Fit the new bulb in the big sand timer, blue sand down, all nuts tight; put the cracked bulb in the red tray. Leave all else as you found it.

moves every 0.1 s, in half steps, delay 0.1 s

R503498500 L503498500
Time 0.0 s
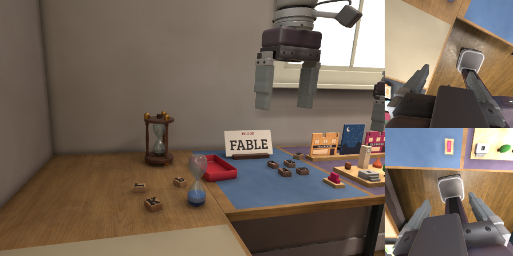C512 R638534419500600500590500543094e680427391 L542513362500600500590500543094e599423340

R503494500 L503494500
R503486500e500486500 L503484500e500486500
R503472500e499472502 L504470498e500470500
R503460500e500460500 L504458498e500460500
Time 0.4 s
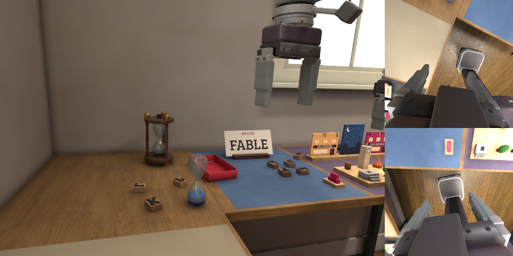C512 R638530419500600500590500543094e680424391 L542510362500600500590500543094e599420340

R504450498e504456498 L503450500e503458500
R504446498e505454496 L503446500e504456498
R503448500e504454498 L503448500e503452500
R503456500e500456500 L503454500e500456500
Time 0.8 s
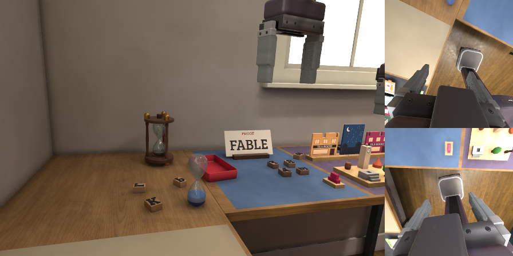C512 R638520419500600500590500543094e681414390 L542499362500600500590500543094e600410340

R503458500e499456502 L503456500e500458500
R503454500e500456500 L503454500e500456500
R503456500e500456500 L503454500e500456500
R503456500e500456500 L504456498e500458500
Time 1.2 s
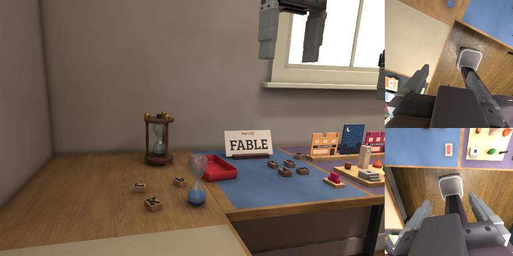C512 R638510419500600500590500543094e681405390 L542490362500600500590500543094e600400340

R503456500e500456500 L504456498e500458500
R504456498e500456500 L504456498e500458500
R504456498e500456500 L503454500e500458500
R503462500e496458502 L503460500e499458502
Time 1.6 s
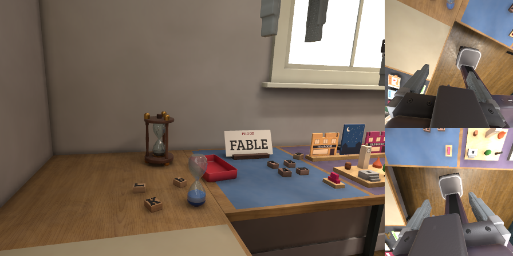C512 R638501419500600500590500543094e681395390 L542480362500600500590500543094e600391340

R503474500e494466505 L503472500e496464502
R503488500e495482504 L503486500
hold
hold
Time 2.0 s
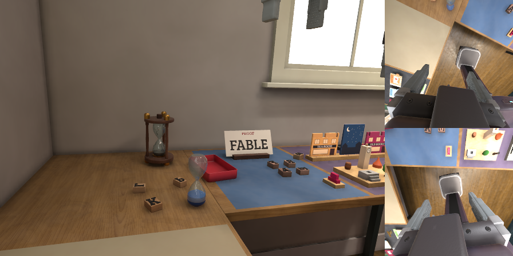C512 R638498419500600500590500543094e680391391 L542477362500600499590500543094e599386340

hold
hold
hold
B503501501
B511503503
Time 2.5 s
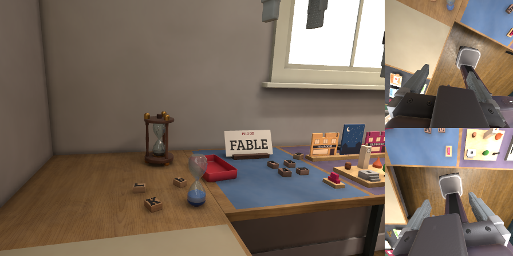C512 R638498419500600500590500544094e680391391 L542477362500600500590500543094e599386341

B520505506
B530508509
B538510511
B545512513
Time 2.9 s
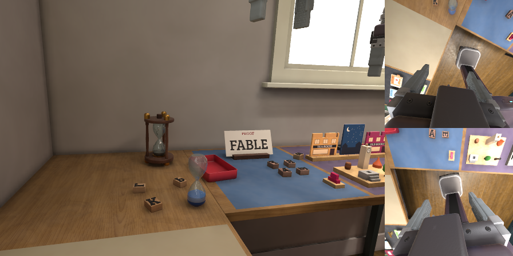C512 R628497427500600501589500546094e670391401 L534477368500600500589500545094e591386348

B551514515
B556515516
B561517518
B563518519
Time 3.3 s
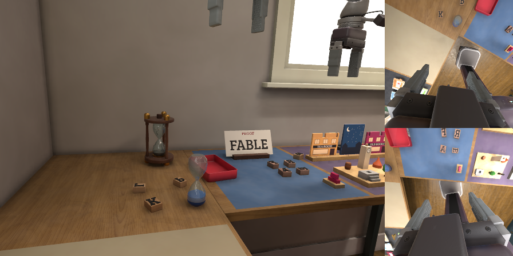C512 R607497443500600501587500550094e651391419 L516477380500600500587500549094e574386363

B564518519
B565518519
B563517519
B561516518
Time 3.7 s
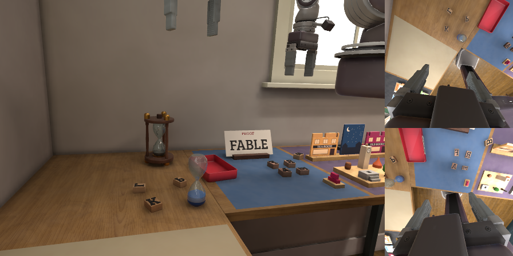C512 R581498462500600500584500555094e627391439 L494477393501600499584500554094e553386378

B558516517
B552515515
B545512514
B540510512
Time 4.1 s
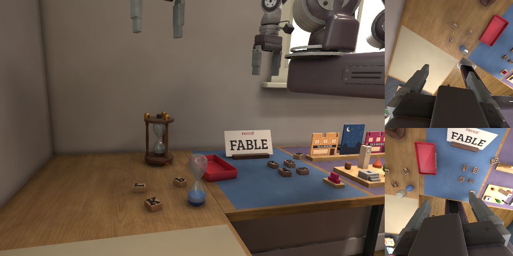C512 R560498475500600500581500559094e607391455 L476477402501600499581500558094e536386390

B531508509
B522506506
B513504504
hold
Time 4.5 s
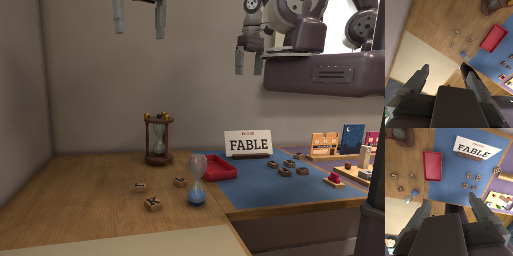C512 R550498481500600500580500561094e598391461 L467477406501600499580500560094e528386396

hold
hold
hold
hold
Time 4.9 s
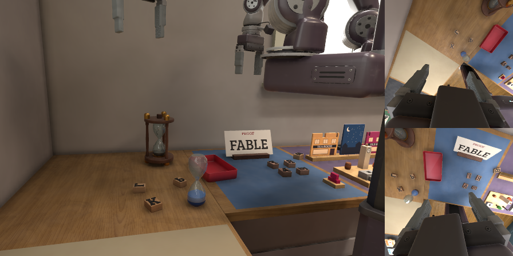C512 R551497480500600500580500561094e597391461 L468477405500600500580500560094e528386396

hold
hold
hold
hold
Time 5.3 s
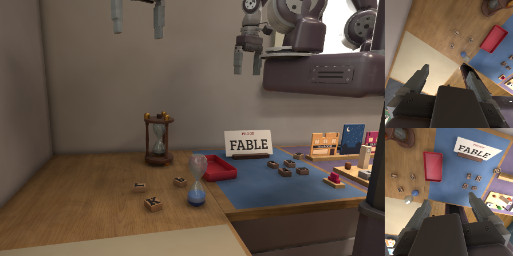C512 R550498480500600500580500561094e597391462 L467477406501600500580500560094e528386396

R480514500501496508460 L504502505500508500460
R450530503502494514460 L501510516500518500460
R426544504504492521460 L498522529500532500460
R408556503507488528477 L494532541500546500482
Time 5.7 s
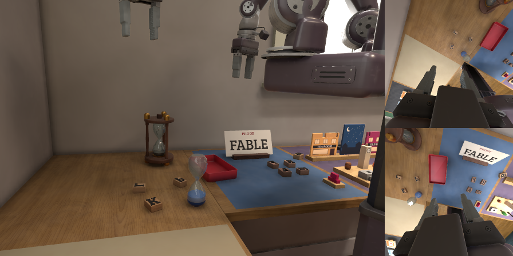C512 R540504481491600502577506564048e591395463 L467480409500600499588500548052e526387397

R389572504510486533500 L492544557500566500500
R381580505514486538500 L493550565502578501500
R413562502511488531500 L496538552502560501500
R450538500509492522500 L500522533502538501500
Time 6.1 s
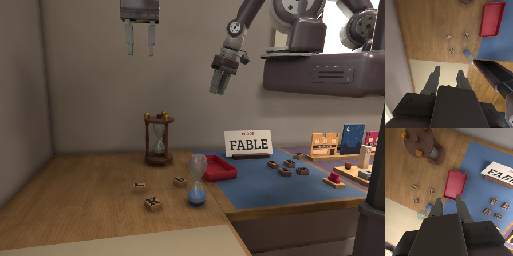C512 R518519482469595508568516572034e576407465 L465490421501600499600499503043e519391403

R470524500508496516500 L503512522500526503500
R473522499509496514500 L503512520500524503500
R470524497506496515500 L500514520502524501500
R468524499508496513500 L499516522500524500500
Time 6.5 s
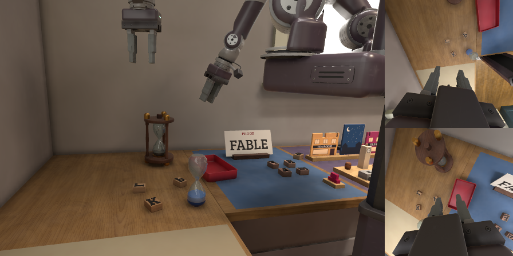C512 R511525482459591511564519575034e571413465 L465493426500600499599500483043e517393406

R469526501509496512500 L499516522500526500500
R470524503509498512500e481534496 L499514522500526500500e492504507
R459544501516496519500 L498528539500544500500
R438574503529492532500 L494550564500576500500
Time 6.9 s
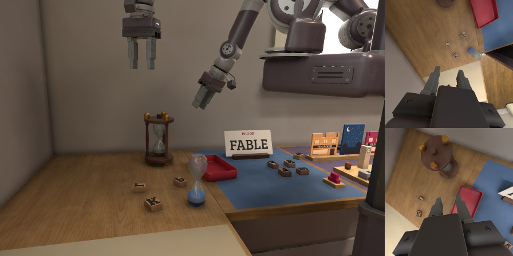C512 R503532483450585518560519578034e566422464 L464498432500600499591500459043e513396410

R437588507537490538500 L489564584502598501500
R456580509539492535500 L487570590502604501500
R474564508537494531500 L490570590502604501500
R487554508532496524500 L492568590502604501500
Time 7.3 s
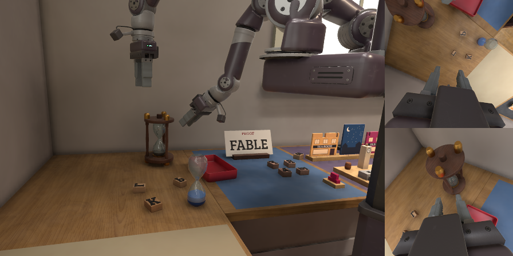C512 R492550485431564534551510585034e556447460 L461513451500600499539499408043e505408423

R491544508527496518500 L492564587502602501500
R489538512522498514500 L491560581502596501500
R486528512516498509500 L491552568502580501500
R486518509 L493544555503566500500
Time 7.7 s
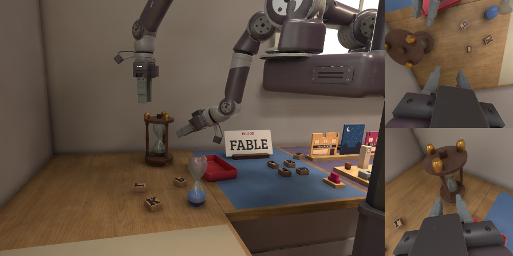C512 R489559487425550542549500587034e555463459 L459526468500600499471499404043e500423435

R491506506 L498530539503546500500
L500516523502528501500
L500506513503514502500
L501500506502506501500
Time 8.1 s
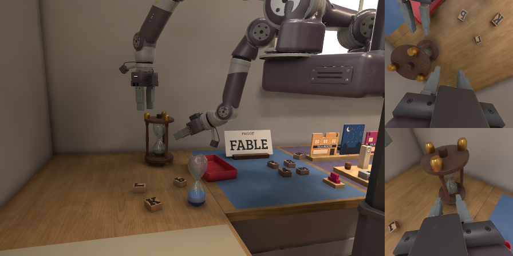C512 R488560488424550542549500587034e555464459 L459531474500600500449500414043e499429438

hold
hold
hold
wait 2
R504496498 L507496500
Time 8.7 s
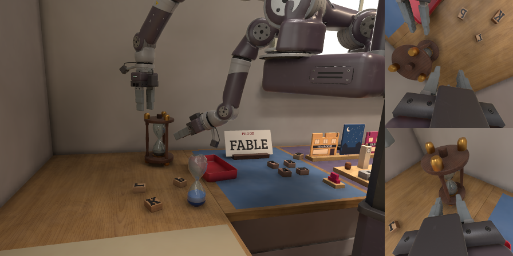C512 R488560488424550542549500587034e555464460 L459531474500600500448500415043e499429438

R506496499
L506496499
hold
hold
